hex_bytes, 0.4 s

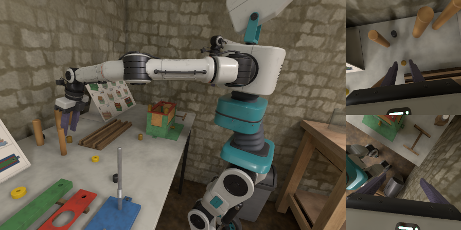R 261 159 1132, 0 100 0, -16 0 99, 122. L -430 369 682, -26 96 6, 24 0 97, 40. Base. Camera 430, 4 34 94, 99 -10 0

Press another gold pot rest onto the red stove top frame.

8008008008008008000C87CC80388C800800800B01800800800
